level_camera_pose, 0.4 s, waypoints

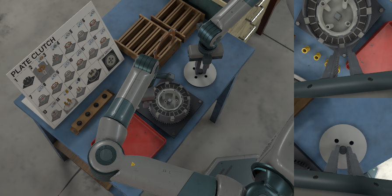R 228 1336 787, 0 100 0, 99 0 11, 20. L -1 1291 622, 0 100 0, 12 0 -99, 22. Camera 2140, 0 90 44, 100 0 0
R557834447500600500599500511020 L500823406500600500512500401022

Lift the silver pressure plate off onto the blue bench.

R557834447500600500599500511032 L502823406
